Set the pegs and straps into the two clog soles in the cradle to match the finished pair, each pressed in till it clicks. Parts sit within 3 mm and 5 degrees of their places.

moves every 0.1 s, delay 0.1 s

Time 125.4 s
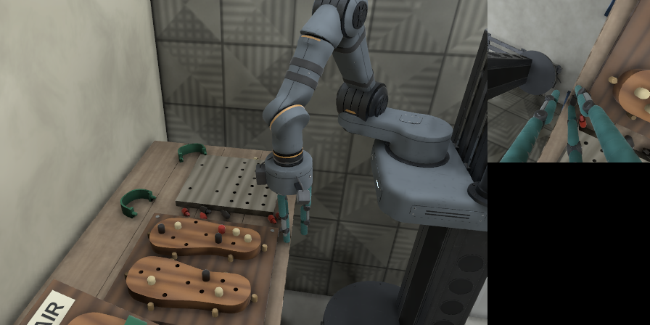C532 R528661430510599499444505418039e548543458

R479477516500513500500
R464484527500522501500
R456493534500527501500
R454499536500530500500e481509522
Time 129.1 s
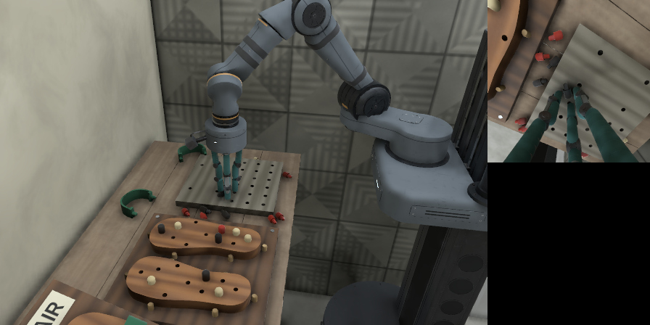C532 R489657466500600500412500548029e534547478

hold
R500498500
R500488499501499500500
R499478495503496499500
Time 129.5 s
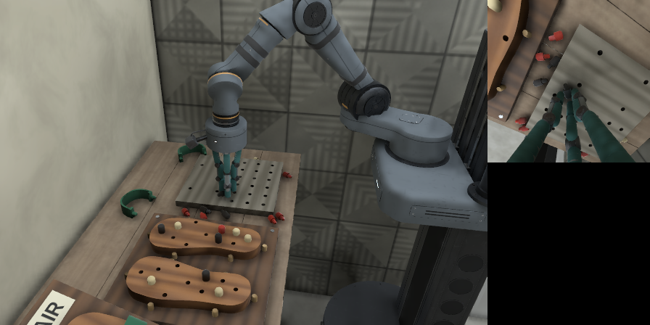C532 R489657466500600500412500548019e534547478

R496473482509487495500
R491476469516478492500
R489487459520472488500
R489496456521470485500
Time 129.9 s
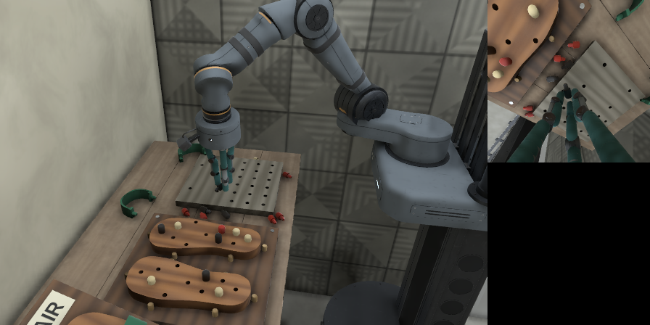C532 R486645457506598517403501526019e533546468

R489502459519472484500
R490506463517475484500
R494513477511484490500
R498519490505493496500
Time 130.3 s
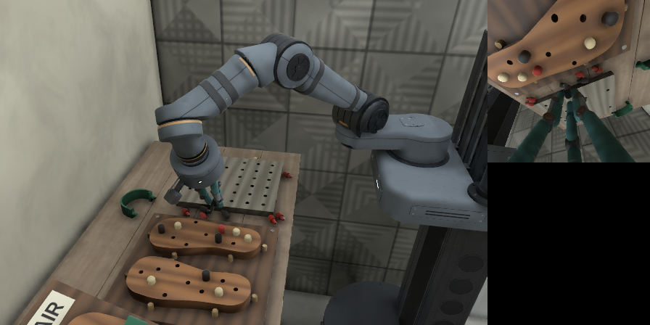C532 R482646442515589543402520493019e519561438

R500517499501498499500
R499513498
R499506495
R498499494499499500500
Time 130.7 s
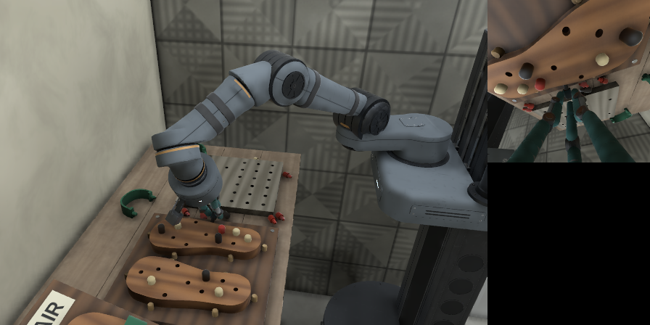C532 R482653439516586548404525488019e517568432

R498496496495500501500
R498495497491500503500
R498494496487500505500
R499495495484500506500
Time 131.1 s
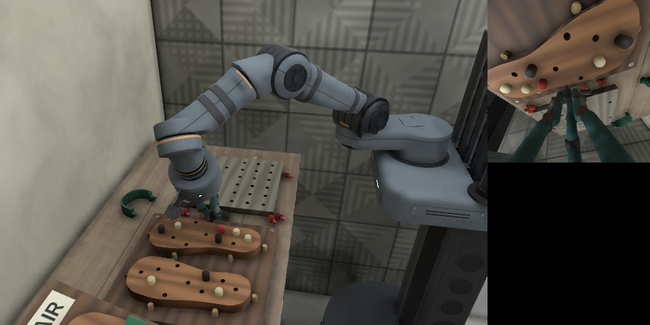C532 R481651437513591540403521485020e518565435

R499496496485500505500
R499496497487500504500
R499492498
R500487499497499501500
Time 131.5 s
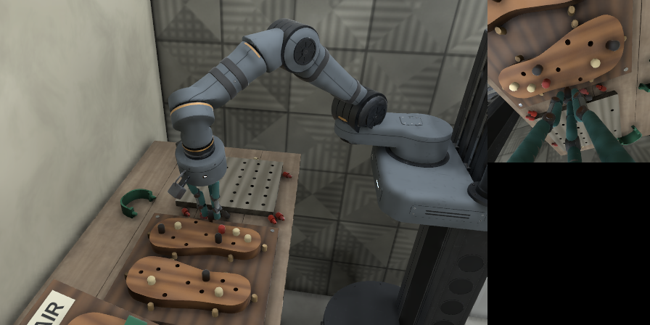C532 R480650436507597522402511482020e523557446

R499487496499489500500
R498490494499478501500
R497492489499466501500e514493502
R497492487499456502500e515492503
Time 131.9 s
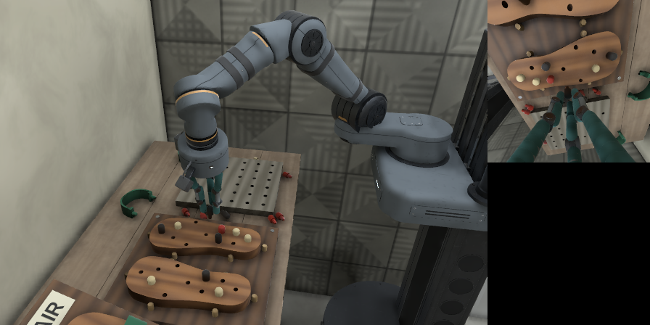C532 R480645434502598520406509466019e526553448

R496494486501452502500
R496498486503452503500
R496502485504455503500
R497504486505459503500
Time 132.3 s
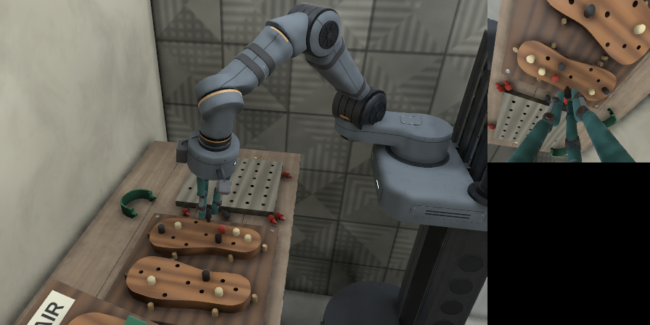C532 R478643428486598517449508415019e533550448

R497507488505469503500
R497509489504479502500
R498507494502490501500
R499503498501497500500
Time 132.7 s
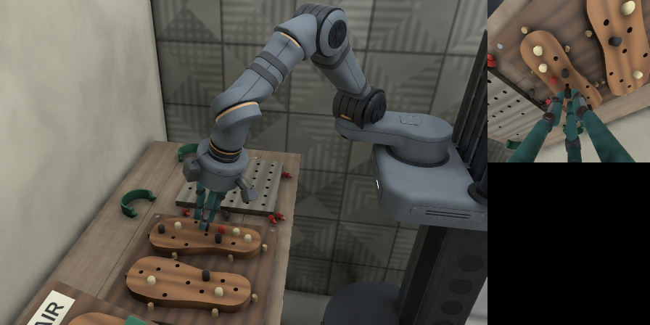C532 R477646422474595514497514401019e536549446

hold
hold
hold
R501502500500500501495
R501505501500500502500
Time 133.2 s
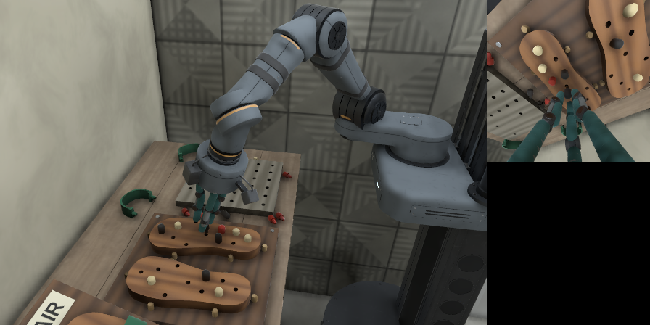C532 R477646422474595515497515401019e536550446

R499506502
R498505502
R498504501
R500504500
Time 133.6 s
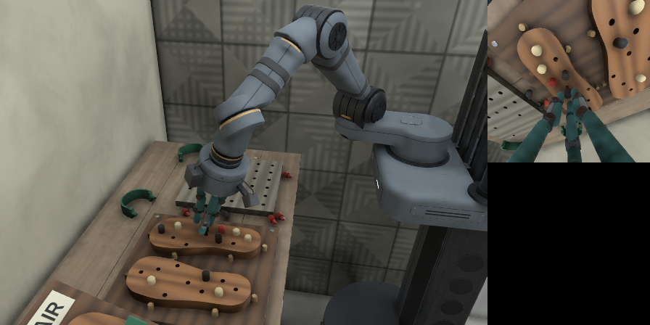C532 R476648422472595515497515401019e536550446

hold
hold
hold
R500504499500500500492
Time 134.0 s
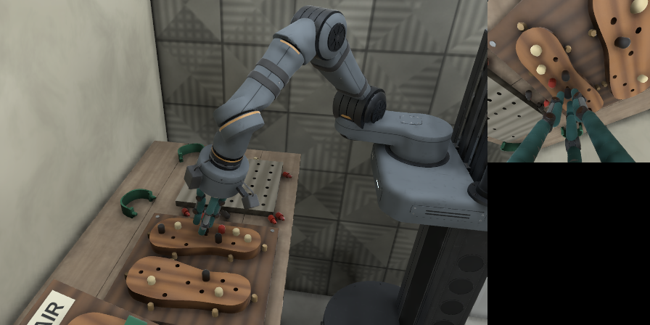C532 R476649423472595515497515401019e535550446

R500508499
R500510499
R500510499
R500510499
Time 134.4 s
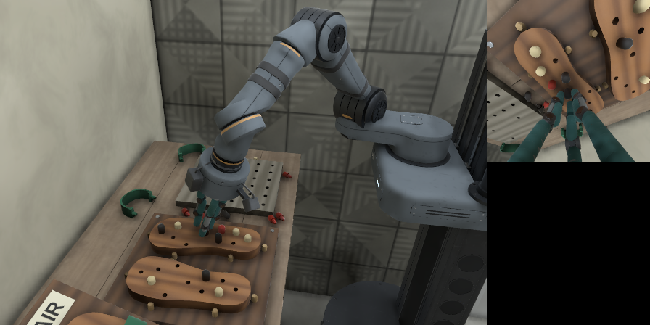C532 R477651423471595515497515401019e535551445

hold
hold
R500503500
R500500500500500500510
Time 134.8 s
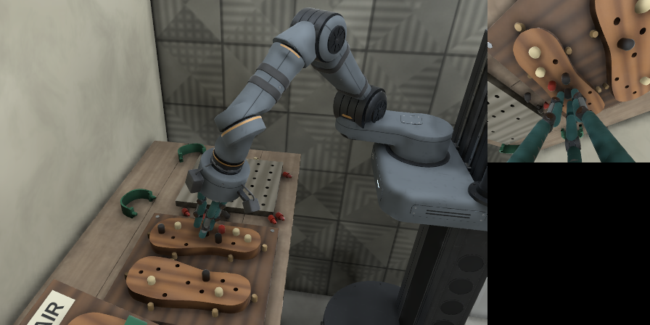C532 R477651422471595515497515401019e535551445

R500500500500500500509
hold
hold
R499498500
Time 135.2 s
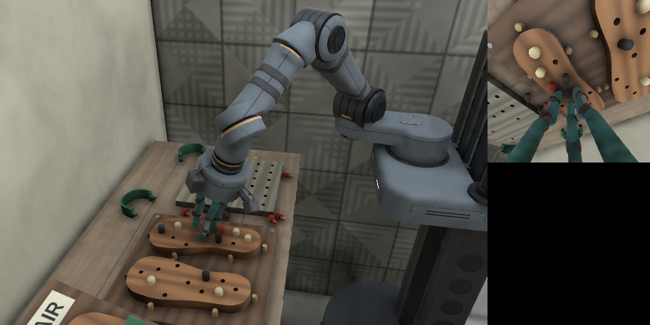C532 R477651422472595515497515401028e535551445

R500490500
R501482502
R508480511500496498500
R516484522500491495500
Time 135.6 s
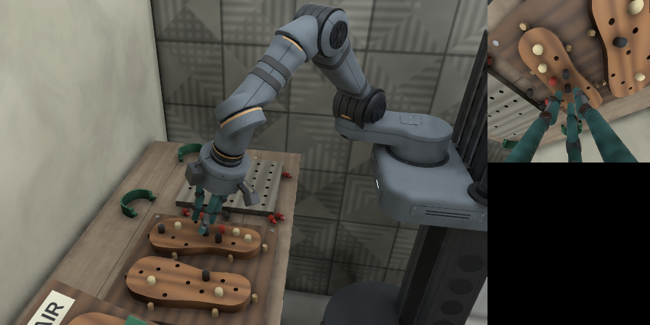C532 R477647423471595515497515401028e536549446

R524491533500487492500
R530497540500484491493
R532500543500483490500
R533500543499482490500
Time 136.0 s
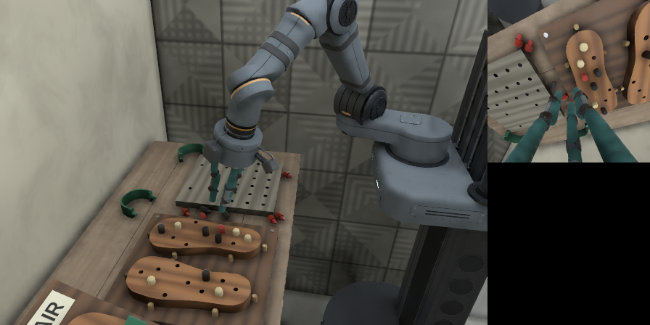C532 R488643438479597510520514403024e543542459

R533500544499482490500
R532500544498482491500
R532501544498482491500
R533502544497482491500
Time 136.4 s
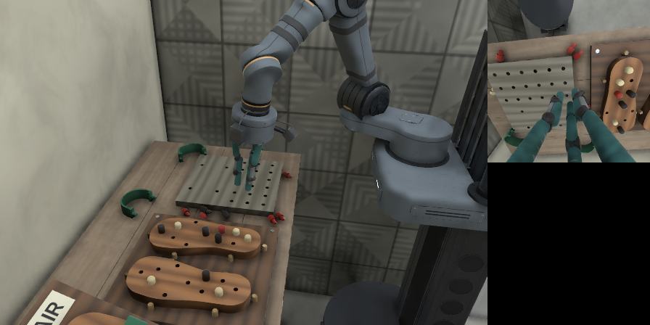C532 R502642457490599503547507412021e552537475

R532504542497483492500
R531506541497485493500
R529510539498487494500
R527512537498488495500
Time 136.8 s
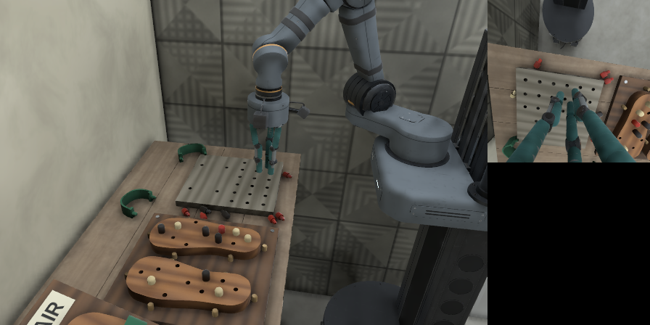C532 R515644473500600497565498424021e560535488

R526515534498490496500
R523515530498492496500
R517513523499494497500
R511510516499496498500
